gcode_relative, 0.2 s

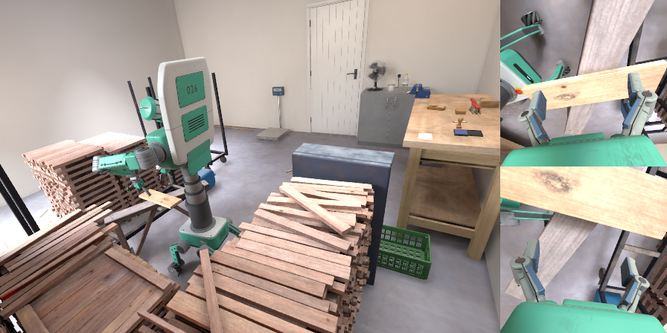R 449 -190 619, 2 17 -99, 99 -14 0, 116. L 485 28 617, -4 -16 -99, 99 -16 -1, 116. Base. Camera -1049 1192 1568, 40 -81 -43, -91 -39 -11

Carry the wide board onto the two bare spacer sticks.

T1 G91 G1 X0.9 Y-3.7 Z-4.6 A0.3 B0.0 C-1.8 S116.0
T2 G91 G1 X0.6 Y-3.8 Z-3.1 A-0.1 B-0.1 C-0.6 S116.0
